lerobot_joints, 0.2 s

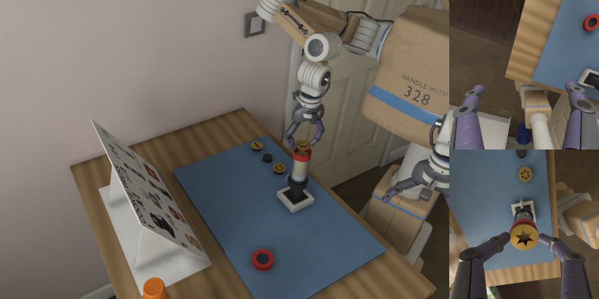R joints 124 43 -117 131 -72 16 29, 303 -281 259, 0 -1 -100, -83 56 0, 43, tips 0 -30 146, 0 30 146. L joints 127 -5 -124 75 -63 45 -100, 428 79 328, 0 0 -100, 0 -100 0, 126, tips 0 75 146, 0 -74 147. Torso joints 740. Base. Camera 1100 99 978, -57 -50 -65, -64 76 -2
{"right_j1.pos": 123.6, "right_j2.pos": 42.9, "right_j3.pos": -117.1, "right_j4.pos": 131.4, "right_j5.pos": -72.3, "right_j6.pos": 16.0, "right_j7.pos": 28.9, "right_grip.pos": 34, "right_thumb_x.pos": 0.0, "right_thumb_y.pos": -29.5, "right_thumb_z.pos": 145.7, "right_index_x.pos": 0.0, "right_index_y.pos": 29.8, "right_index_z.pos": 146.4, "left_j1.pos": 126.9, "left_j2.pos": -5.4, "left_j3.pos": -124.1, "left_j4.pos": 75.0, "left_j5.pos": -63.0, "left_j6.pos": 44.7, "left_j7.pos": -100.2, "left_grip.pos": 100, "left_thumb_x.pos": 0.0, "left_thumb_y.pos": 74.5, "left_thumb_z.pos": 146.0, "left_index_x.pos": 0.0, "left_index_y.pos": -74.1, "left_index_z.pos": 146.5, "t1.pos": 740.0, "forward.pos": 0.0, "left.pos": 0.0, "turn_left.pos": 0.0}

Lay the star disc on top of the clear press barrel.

{"right_j1.pos": 122.0, "right_j2.pos": 42.2, "right_j3.pos": -117.2, "right_j4.pos": 130.5, "right_j5.pos": -71.4, "right_j6.pos": 14.7, "right_j7.pos": 27.9, "right_grip.pos": 22, "right_thumb_x.pos": 0.0, "right_thumb_y.pos": -25.3, "right_thumb_z.pos": 144.9, "right_index_x.pos": 0.0, "right_index_y.pos": 23.5, "right_index_z.pos": 144.7, "left_j1.pos": 126.9, "left_j2.pos": -5.3, "left_j3.pos": -123.9, "left_j4.pos": 75.1, "left_j5.pos": -63.0, "left_j6.pos": 44.6, "left_j7.pos": -100.1, "left_grip.pos": 100, "left_thumb_x.pos": 0.0, "left_thumb_y.pos": 74.5, "left_thumb_z.pos": 146.0, "left_index_x.pos": 0.0, "left_index_y.pos": -74.1, "left_index_z.pos": 146.5, "t1.pos": 740.0, "forward.pos": 0.0, "left.pos": 0.1, "turn_left.pos": 0.0}
